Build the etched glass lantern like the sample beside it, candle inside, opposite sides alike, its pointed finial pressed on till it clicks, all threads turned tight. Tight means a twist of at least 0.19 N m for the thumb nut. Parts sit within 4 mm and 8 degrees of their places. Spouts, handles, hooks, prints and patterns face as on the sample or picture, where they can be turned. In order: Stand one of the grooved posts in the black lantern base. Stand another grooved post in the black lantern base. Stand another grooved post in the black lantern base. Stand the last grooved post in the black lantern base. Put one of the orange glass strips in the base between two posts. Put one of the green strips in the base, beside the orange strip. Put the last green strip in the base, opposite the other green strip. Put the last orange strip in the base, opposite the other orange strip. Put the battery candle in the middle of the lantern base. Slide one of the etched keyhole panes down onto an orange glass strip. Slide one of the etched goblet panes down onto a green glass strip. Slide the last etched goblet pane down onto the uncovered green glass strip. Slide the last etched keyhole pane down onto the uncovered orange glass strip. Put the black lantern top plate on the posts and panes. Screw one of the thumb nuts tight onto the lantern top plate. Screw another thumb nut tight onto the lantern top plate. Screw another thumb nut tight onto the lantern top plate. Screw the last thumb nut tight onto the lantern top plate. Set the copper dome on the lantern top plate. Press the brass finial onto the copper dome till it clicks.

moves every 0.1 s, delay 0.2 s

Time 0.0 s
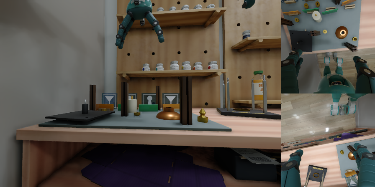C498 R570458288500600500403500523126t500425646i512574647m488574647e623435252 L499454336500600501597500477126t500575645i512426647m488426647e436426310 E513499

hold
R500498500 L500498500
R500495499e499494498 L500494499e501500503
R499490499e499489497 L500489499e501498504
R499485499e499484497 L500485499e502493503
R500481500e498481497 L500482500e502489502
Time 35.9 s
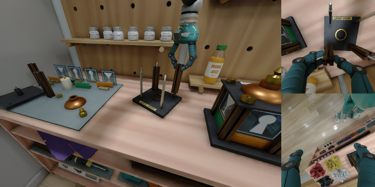C532 R586482199500600500430500571126t500425646i512574647m488574647e587437126 L541534361502600496428504569020t500520645i512482647m488483647e475459331 E545532

L500509500
L500504500
hold
hold
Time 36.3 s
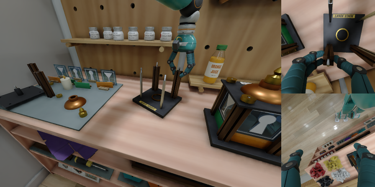C532 R586482199500600500430500571126t500425646i512574647m488574647e587437126 L541539361502600496428504569020t500520645i512482647m488483647e475462331 E545532

hold
Lt500494498i500506498m500504499
Lt500499500i500501500m500501500
Lt500501500i500498500m500499500
Lt500502500i500497500m500497500
Lt500503500i500496500m500496500
Lt500507500i500493500m500492500
Lt500505500
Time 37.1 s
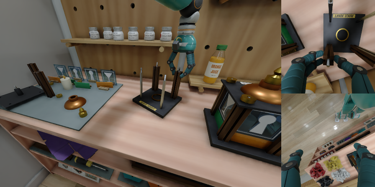C531 R586482199500600500430500571126t500425646i512574647m488574647e587437126 L541539361502600496428504569025t500522645i512480647m488481647e475462331 E545532

hold
hold
hold
hold
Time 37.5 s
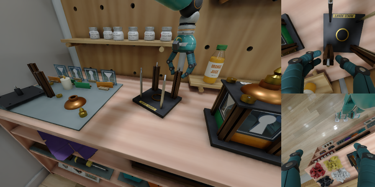C531 R586482199500600500430500571126t500425646i512574647m488574647e587437126 L541539361502600496428504569037t500528645i512473647m488473647e475462331 E545532

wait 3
L500495500
L500488499
L498478494
L496471487
L494468482
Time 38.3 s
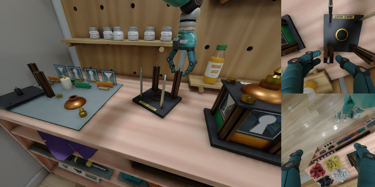C532 R586482199500600500430500571126t500425646i512574647m488574647e587437126 L541534360502600496428504569037t500528645i512473647m488473647e474459331 E545532

L494470481e487475501
L496478485
L498486490
L498494495
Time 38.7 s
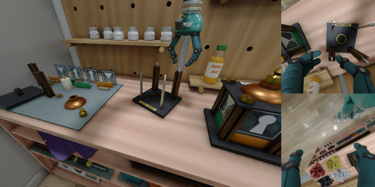C531 R586482199500600500430500571126t500425646i512574647m488574647e587437126 L539522352502600497428504569037t500528645i512473647m488473647e468449332 E545532

hold
L500500500
hold
hold
B499504500
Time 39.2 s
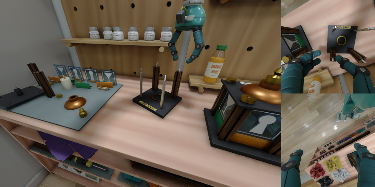C532 R586482199500600500430500571126t500425646i512574647m488574647e587437126 L538520351502600496428504569037t500528645i512473647m488473647e467448332 E545532

B498509500
B496516500
B494521500
B493527501
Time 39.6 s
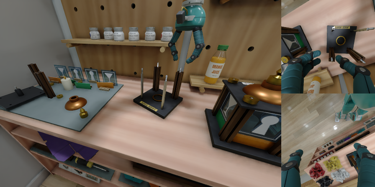C531 R584483200500600500430500571126t500425646i512574647m488574647e585437127 L537520352502600496428504569037t500528645i512473647m488473647e465448333 E545532

B492531501
B492533501
B492535500
B491535500
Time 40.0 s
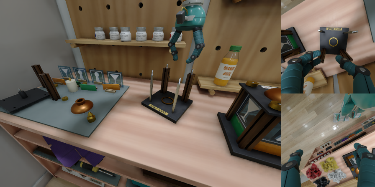C532 R582484198500600500431500572126t500425646i512574647m488574647e582439125 L537522351502600496429504570037t500528645i512473647m488473647e466450333 E545532

B491534500
B492532501
B493529501
B494525500
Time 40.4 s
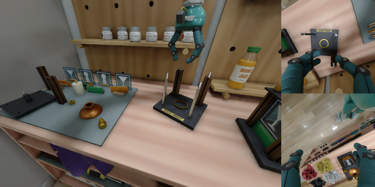C531 R579482198500600500429500571126t500425646i512574647m488574647e581436126 L531520351502600496428504569037t500528645i512473647m488473647e460447331 E545532

B495520500
B496514500
B498507500
hold
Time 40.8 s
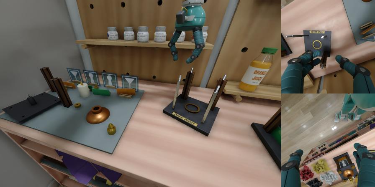C532 R584484197500600499430500571126t500425646i512574647m488574647e586439124 L537522350502600496428504569037t500528645i512473647m488473647e466450330 E545532

hold
hold
hold
hold
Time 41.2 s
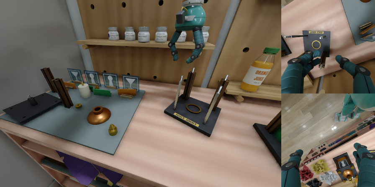C531 R587484199500600500429500570126t500425646i512574647m488574647e589438126 L538522351502600496427504569037t500528645i512473647m488473647e467449331 E545532

L494500501500499500500
L486500502500498500500
L473501505500496500500
L461503508500494500500
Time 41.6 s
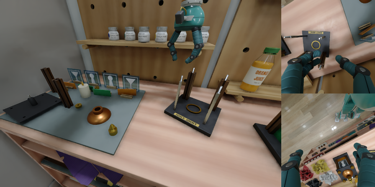C531 R587484199500600500429500570126t500425646i512574647m488574647e589438126 L536522351502600496426504568037t500528645i512473647m488473647e464449332 E545532

L451504509500493500500
L447504509500493500500
L447503510500493500500
L447504510500492500500
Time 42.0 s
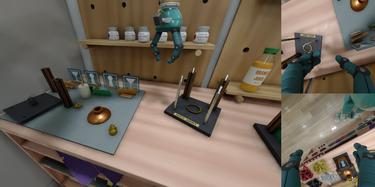C532 R587484197500600500430500571126t500425646i512574647m488574647e588439124 L518524354503600497421504561037t500528645i512473647m488473647e448447334 E545532

L446504510500492500500
L446504510499492500500
L447503510499493500500
L447504510500493501500
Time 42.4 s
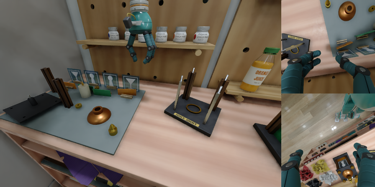C532 R587484197500600500430500571126t500425646i512574647m488574647e588439124 L498525357504600497415504553037t500528645i512473647m488473647e432446333 E545532

L447504510500492501500
L447504510500492500500
L447504509500492500500
L447504509500493500500
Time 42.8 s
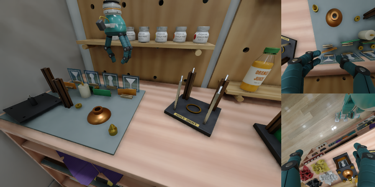C531 R587484199500600500429500570126t500425646i512574647m488574647e589438126 L470527363504600498409504540037t500528645i512473647m488473647e409446325 E545532

L447504510500493500500
L447503511500492500500
L447504510500492501500
L447504510500492501500
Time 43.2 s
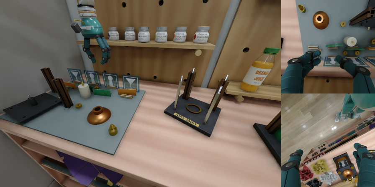C531 R587484199500600500429500570126t500425646i512574647m488574647e589438126 L447528367505600498405505530037t500528645i512473647m488473647e396445317 E545532

L447504510501493500500
L447503510501493500500
L447504510500492500500
L447504510500492500500
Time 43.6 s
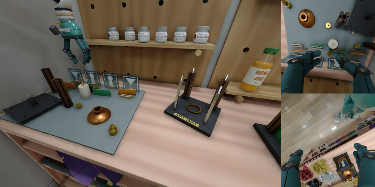C532 R587484197500600500430500571126t500425646i512574647m488574647e588439124 L430530370504600499403505522037t500528645i512473647m488473647e392445312 E545532

L447504510500492500500e492503493
L446504510500492501500
L447503511501493500500
L446505510500493501500
